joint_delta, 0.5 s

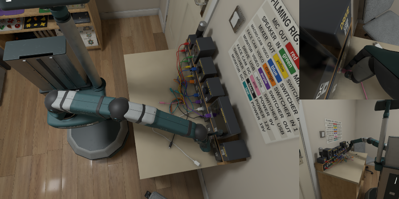R joints -67 65 42 47 91, 338 736 39, -42 56 -72, 83 -8 -55, 0, tips 8 40 122, 16 58 126, 7 45 63. Torso joints 506. Base. Camera 432 351 996, -37 10 -92, 17 98 4

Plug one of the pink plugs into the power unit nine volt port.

R490517468508505500t510525489i506469484m500499501 B500500500
